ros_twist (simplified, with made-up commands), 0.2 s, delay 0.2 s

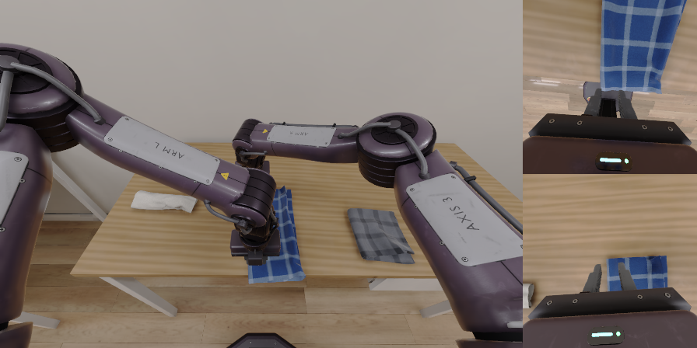R 641 29 911, 42 0 -91, 1 -100 0, 30. L 345 14 912, 0 0 -100, 1 -100 0, 30. Base. Head 0 45. Camera 138 0 1445, 70 0 -71, 0 -100 0

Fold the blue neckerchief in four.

right_twist: {linear: {x: 0.018, y: 0.011, z: -0.119}, angular: {x: 0.00, y: 0.22, z: -0.01}}
right_gripper: {position: 0.027}
left_twist: {linear: {x: -0.001, y: 0.031, z: -0.123}, angular: {x: 0.00, y: 0.00, z: 0.00}}
left_gripper: {position: 0.030}
cmd_vel: {linear: {x: 0.000, y: 0.000}, angular: {z: 0.00}}
head: {pan: 0.00, tilt: 0.00}
